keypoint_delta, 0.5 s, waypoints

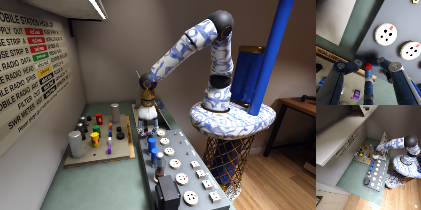R -42 421 632, -3 100 3, 24 4 -97, 10, tips 0 -14 146, 12 7 145, -10 7 146. Base. Camera 497, 1 40 92, 100 -3 0

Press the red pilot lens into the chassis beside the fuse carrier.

R500505500501500495499500504t500520488i476485482m521484483 B500500500
